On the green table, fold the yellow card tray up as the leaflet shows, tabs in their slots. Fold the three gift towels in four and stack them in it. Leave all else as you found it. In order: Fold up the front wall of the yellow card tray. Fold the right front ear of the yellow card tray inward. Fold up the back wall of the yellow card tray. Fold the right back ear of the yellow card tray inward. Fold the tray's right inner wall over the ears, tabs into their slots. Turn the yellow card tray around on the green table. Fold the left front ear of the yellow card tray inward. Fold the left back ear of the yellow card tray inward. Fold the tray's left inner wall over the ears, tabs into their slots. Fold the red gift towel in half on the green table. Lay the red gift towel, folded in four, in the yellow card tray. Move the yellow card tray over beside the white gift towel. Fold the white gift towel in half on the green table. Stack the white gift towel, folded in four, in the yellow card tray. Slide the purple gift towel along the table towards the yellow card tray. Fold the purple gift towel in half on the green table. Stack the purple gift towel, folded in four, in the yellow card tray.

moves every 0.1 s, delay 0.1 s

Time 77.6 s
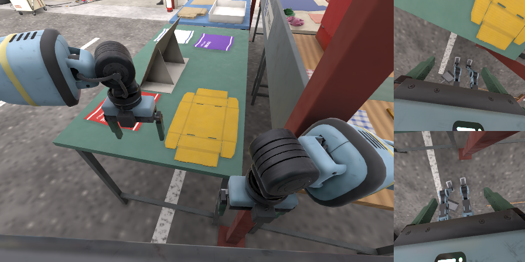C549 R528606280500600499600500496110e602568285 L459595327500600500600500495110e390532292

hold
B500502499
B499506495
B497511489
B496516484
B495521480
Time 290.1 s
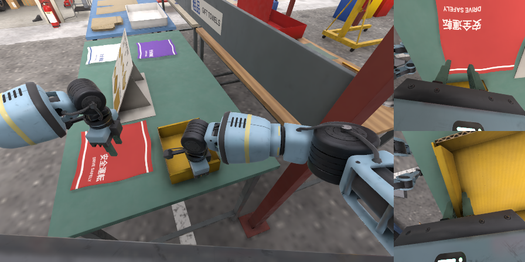C549 R498645325499600501467499595012e567568297 L431619335500600501502499600040e377560280

R500501500499500499495
hold
R500501501499500500496
hold
hold
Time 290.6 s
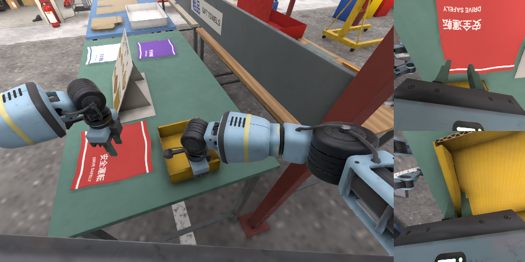C549 R498645325500600500467500595009e567568297 L431619335500600501502499600040e377560280

R500500500
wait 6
R500500499
R500499499
hold
hold
R500500500
R500500500500500500505
R500502500
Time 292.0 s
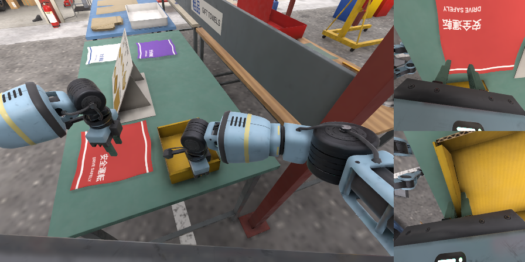C549 R498645324500600499467501595009e567568297 L431619335500600501502499600040e377559279

R500505500
R500507499
R500509499
R500511499
R500512499500500500505
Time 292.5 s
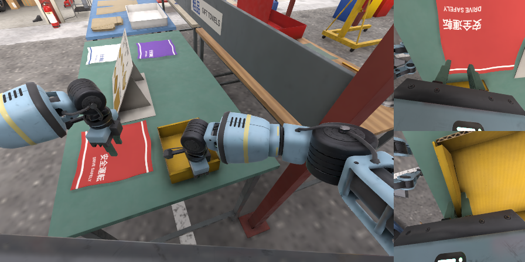C549 R498645325500600500468500595009e566568297 L431620335500600501502499600040e377560280

R500512499
hold
R501512499
hold
R501511500
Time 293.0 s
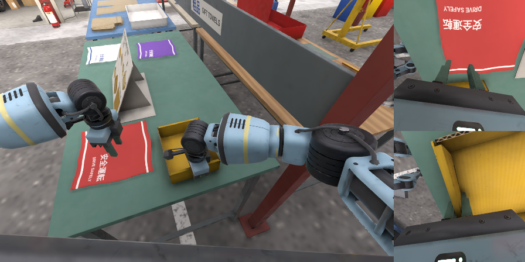C549 R498646325499600500468500595009e566569297 L431620335500600501502499600040e377560280

R501511500
R501512500
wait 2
R500501500500500500490
R501502500500500499510
R501501500500500499509
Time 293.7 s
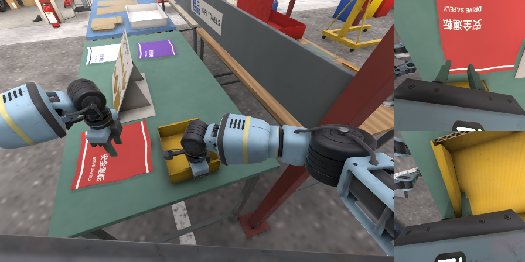C549 R498646325499600500467500595009e566569297 L431620335500600500502500600040e377560280

R501501499
hold
R500501500499500500510
R500500500
hold
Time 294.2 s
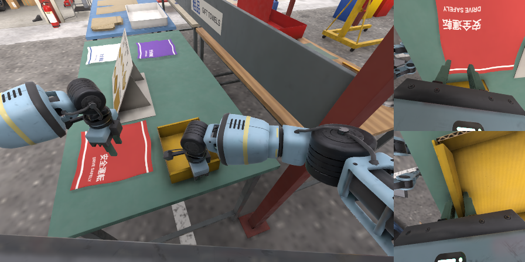C549 R498646324500600500467500595026e566569296 L431619335500600501502499600040e377559279

hold
R500499500
R500496499
R500491499
R500477500
R500462501500500500504
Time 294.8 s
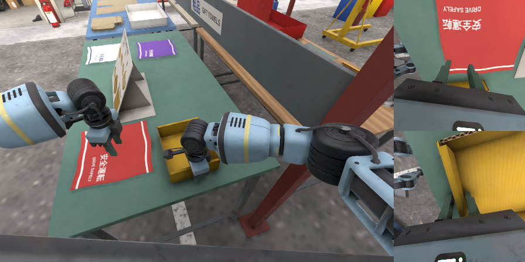C549 R498644324500600499467501595028e567568297 L431619335500600501502499600040e377559279

R502456501
R504460501500502500500e508477505
R508471502500507500500
R511483501500512499500
R515490500500515499500
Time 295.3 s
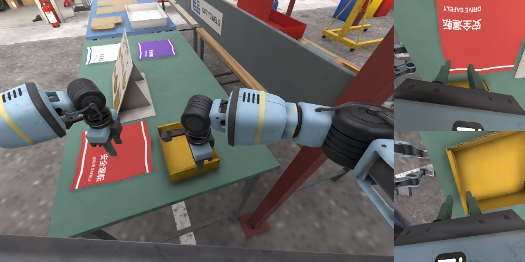C549 R500624325500600500472500596032e572558299 L431619335500600501502499600040e377559279

R519492499500516500504
R525495497500515500500
R526497497500514500500
R516499498499509500500
hold
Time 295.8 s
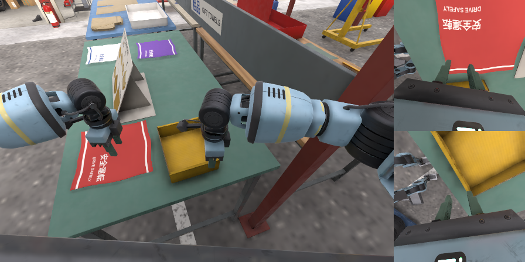C549 R511620324501600500500500600036e583556297 L431619335500600501502499600040e377559279

hold
hold
hold
hold
B500502502
R500500500 B501506509
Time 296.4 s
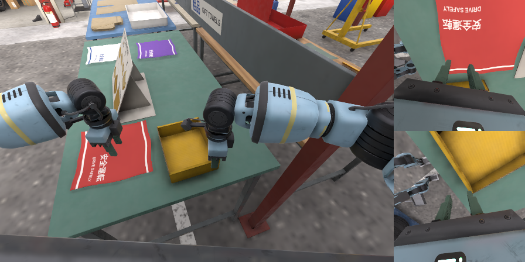C549 R512620324501600499503501600036e583556297 L431619335500600501502499600040e377559279

B503513520
B505519530
B506525538
B506529544
B506533548
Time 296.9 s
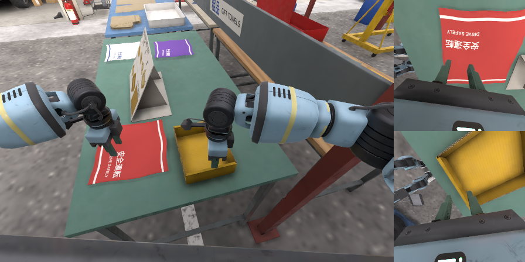C549 R512620324501600499503501600036e583556297 L431619335499600501502499600040e377559279

B507534551
B507534552
B506532549
B506530545
B505526539
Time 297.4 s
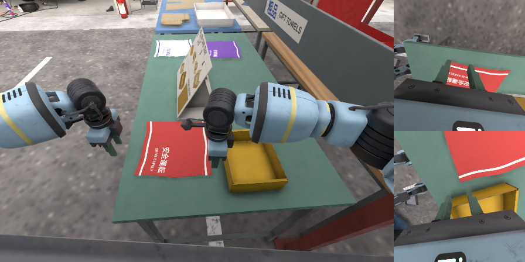C549 R513620324501600499503501600036e584556296 L431619335500600501502499600040e377559279

B504521532
B503514523
B502508513
hold
hold
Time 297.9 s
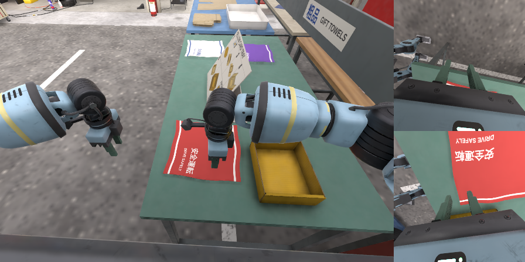C549 R513620324501600499503501600036e584556297 L431620335500600501502499600040e377559279

hold
hold
hold
R509503500 L513503498500501500500
R519506500500501500500 L527505495500502500500
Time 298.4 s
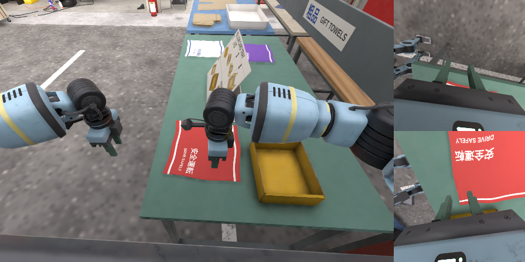C549 R513620324501600499503501600036e584556297 L431619335500600501502499600040e377560279

R524509500 L533508494500503500500
R522510500500501500500 L532509495500503500497
R519512500500501500500 L531511495500502500500
R518513500500501500500 L530512496500502500500
R518515501 L529514497499503500500
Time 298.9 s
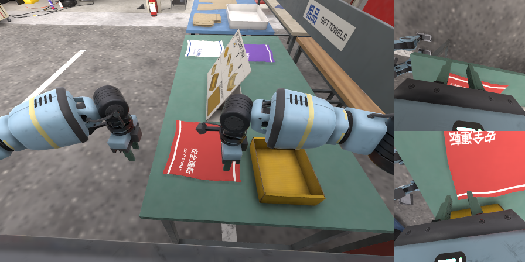C549 R523625324501600499504500600036e593558293 L447624332500600501507499600037e385564286

R517516501501501501500 L529515498500503500500
R515518500 L529516499500502500500
R513519500500501500500 L528516500500502499500
R510521501 L526518501
R507522501e501507497 L524520501500501500500
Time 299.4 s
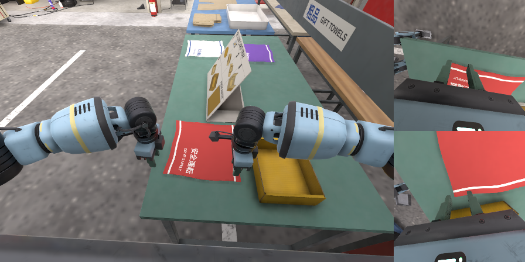C549 R532634324500600500506500600036e599563289 L463632331500600500511500599037e397570292

R504522500e499507498 L518525500
R502521500e497509499 L510526500500501500500
R501514500 L504517500
hold
L500500501
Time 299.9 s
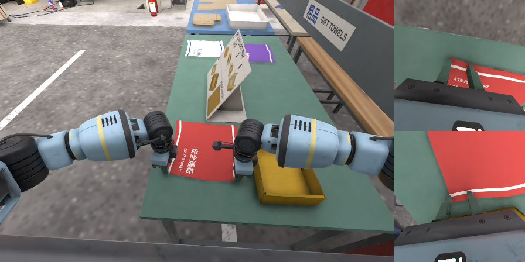C549 R535645324500600500506500600036e599567288 L472644331500600499513501599037e406575293

hold
hold
hold
hold
R499502500 L499502500
R500503500 L500503500
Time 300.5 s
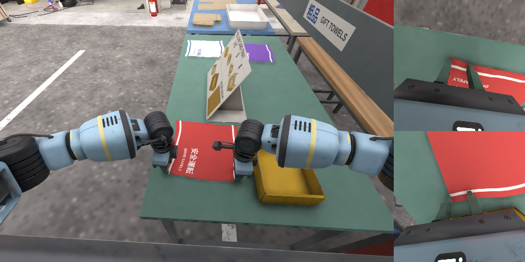C549 R535645324500600500506500600036e599567288 L472644332500600500513500599037e406576293

R500504500 L500504500
R500503500 L500503500
R500503500 L500503500
R500503500 L500503500
R500503500 L500504499
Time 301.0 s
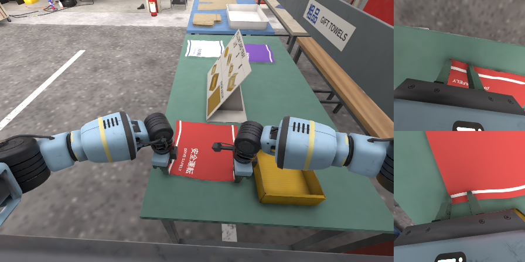C549 R535647324500600500506500600036e598568288 L472645332500600500513500599037e406576293

R500504500500500500494 L500504499500500500493
hold
R500503500
hold
R500503500500500500496 L499504500500500500497
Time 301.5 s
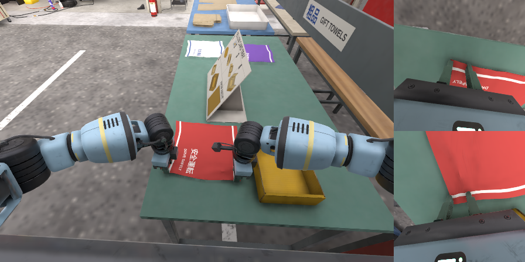C549 R535647324500600500506500600030e598568288 L472646332500600500513500599030e406576293

R500502500 L499503500
hold
hold
R500502501500500500496 L499503500500500501495
hold
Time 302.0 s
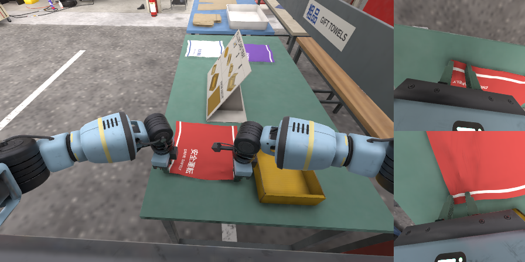C549 R534647324500600500506500600023e598568288 L472645332501600500513499599023e406576293

hold
R500503500
R500503500500500500495 L500503500499500500496
hold
hold
hold
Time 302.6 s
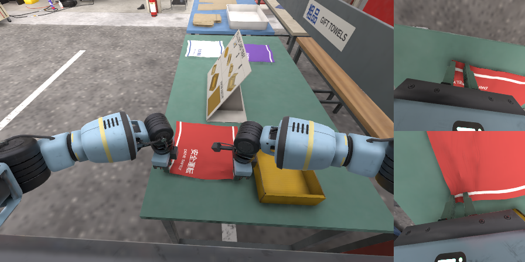C549 R534647324500600500506500600019e598568288 L472645332500600500513500599020e406576293

R501503500500500500496 L499503500500500500495
hold
hold
hold
R501503500500500500494 L499504500500500501495
hold
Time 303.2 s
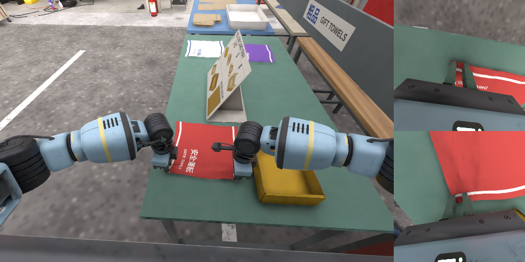C549 R534647324500600500506500600016e598568288 L472645332501600500513500599016e406576293

hold
L499503500
R501503500500500500494 L499503500500500500493
R501503500500500500494 L499503500500500500493
R501503500500500499495
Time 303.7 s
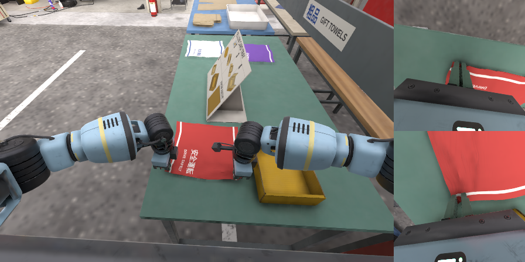C549 R534647324500600500506500600010e598568288 L472645332501600500513500599003e406576293

R501503500499500499495 L499504500500500501495
R501503500499500500495
R501503500500500500500
R501504500 L500503499
hold
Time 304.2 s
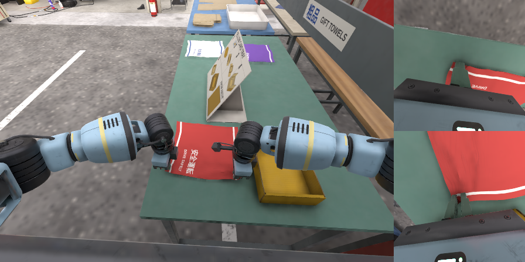C549 R534647324500600500506500600009e598568288 L472645332500600501513499599000e406576293

R501503500
L499504500499500500500
hold
hold
L500498500
L500495500500500500530
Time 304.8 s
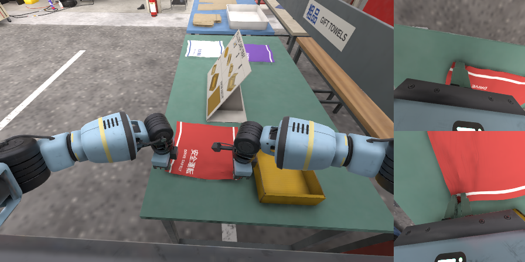C549 R534647324500600500506500600009e598568288 L472645332500600500513500599000e406576293

L502495503
L502498506500500500540
L503500508500500501540
L503501507500501501528
L502501504
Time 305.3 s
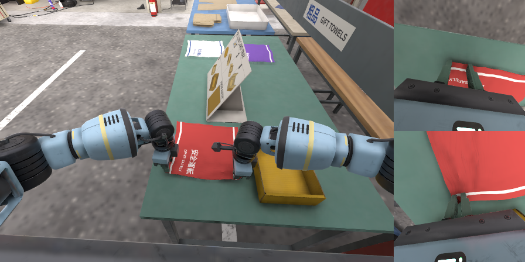C549 R534647324500600500506500600009e598568288 L473644334500600500513500599042e407575294

hold
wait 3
L500501500
L500503500
L500504500
L500504500
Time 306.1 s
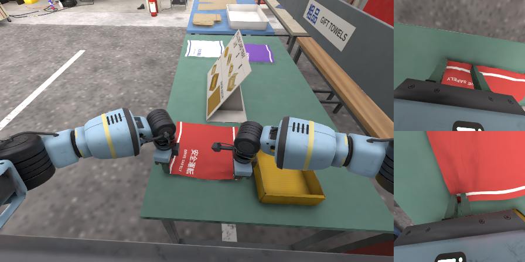C549 R534647324500600500506500600009e598568288 L473644335499600500514500599056e408575294

L500504500
L500504500
L500504500500500500492
hold
hold
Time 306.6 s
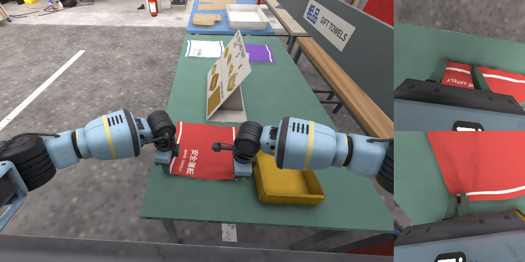C549 R534647324500600500506500600009e598568288 L473646335500600500514500599051e409576294

hold
L500504500500500500496
hold
L499503500
hold
L500503500500500501493
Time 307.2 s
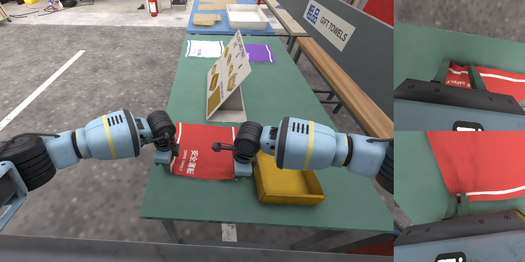C549 R534647324500600500506500600009e598568288 L473645335500600500514500599044e409576294

hold
hold
hold
L500503500499500500495
hold
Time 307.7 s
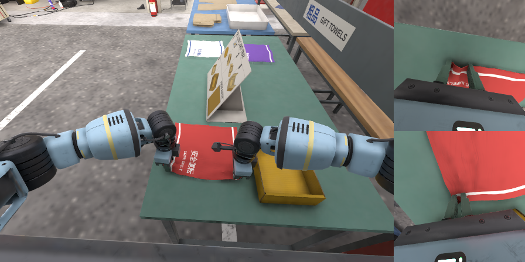C549 R534647324500600500506500600009e598568288 L473645335499600500514500599033e409576294

L499504500500500500500
hold
L499503500500500500494
hold
hold
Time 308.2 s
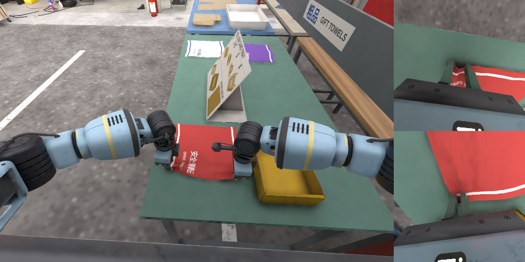C549 R534647324500600500506500600009e598568288 L473645335500600500514500599027e409576294

hold
L499504500500500501495
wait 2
L500503499
L500503499499500500494
hold
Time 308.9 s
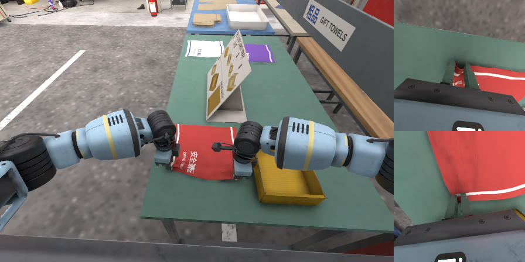C549 R534647324500600500506500600009e598568288 L473645335500600500514500599022e409576294

L499504500
hold
L499503500500500500494
hold
hold
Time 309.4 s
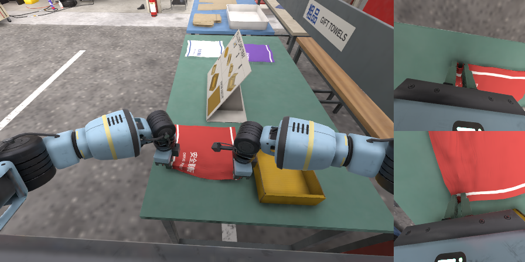C549 R534647324500600500506500600009e598568288 L473645335500600500514500599014e409576294

L499504500
L499504500500500501493
L499504500500500501493
L499504499499500501494
L499503499499500500494
L499503499500500500494
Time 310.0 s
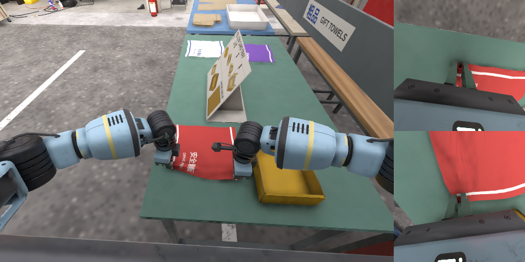C549 R534647324500600500506500600009e598568288 L473645335500600500514500599013e409576294

hold
L499504500
hold
hold
hold
R501496497 L499496497
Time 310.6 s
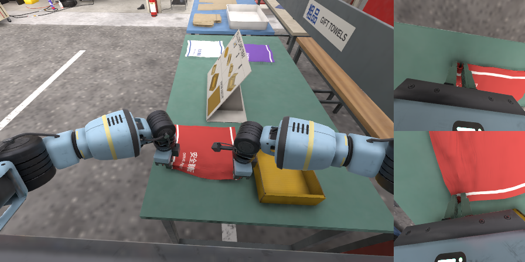C549 R534647324500600500506500600009e598568288 L473645335500600500514500599012e408576294

R501488494 L499489494
R500483493 L500484493
R499483491 L500483491
R499485490 L500484489
R500485490 L500485490
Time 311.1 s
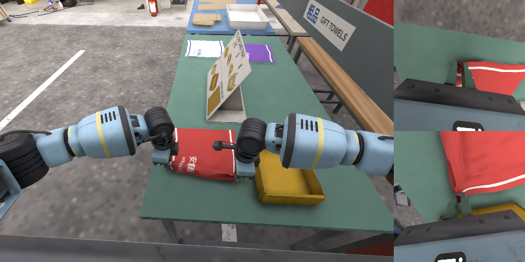C549 R534639321500600500506500600009e601565288 L473638331500600501514499599012e406574294

R500485489 L500486490
R500486489 L500485489
R499486489 L499485488
R500485489 L499485489
R500485490 L500486490
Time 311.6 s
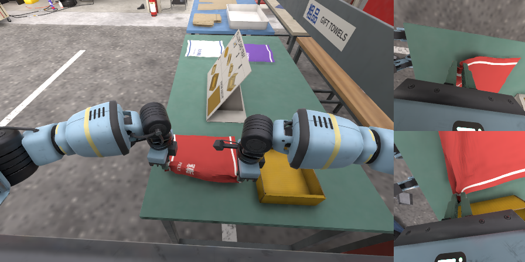C549 R534631315500600500506500600009e604562287 L473630325500600501514499599012e402571294

R499485490 L500485490
R499485490 L500485490
R500485490e504490500 L500485490
R500485490 L500485490
R500486490 L499485491
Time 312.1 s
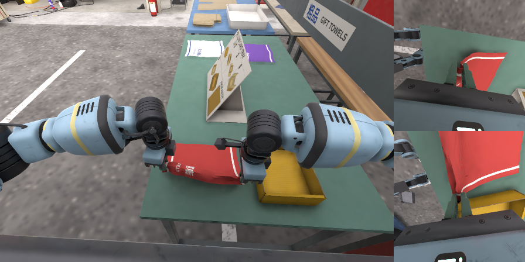C549 R534622309500600500506500600009e606558286 L473621320500600501514499599012e400568293

R500491494 L499491495
hold
L500501500
hold
hold
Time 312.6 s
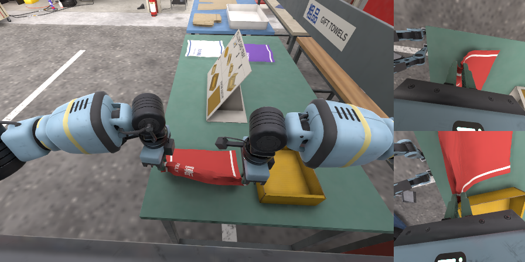C549 R534619307500600500507500600009e607556286 L472618318500600500514500599012e399566293

R500501508499500500500 L500502505498499500500
R499501517498500500500 L499505510497499500500
R499502521497500500500 L499507512497499500500
R500503520497500500500 L499507512497499500500
R500503519497500500500 L499507511497499500500
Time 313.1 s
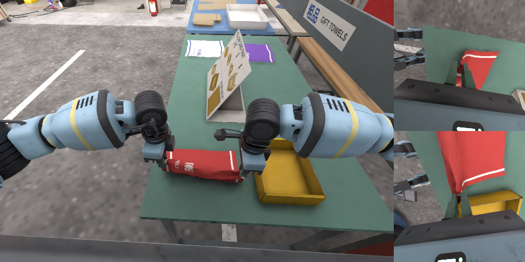C549 R534620314500600496506504600009e605556287 L472620322500600496512504599012e400567294

R500504519497500500500 L499508511497499500500
R499505519497500500500 L499509511497499500500
R499506518497500500500 L499509510497499500500
R499508517497500500500 L499510509497500500500
R499510517497500501500 L499510509497500500500
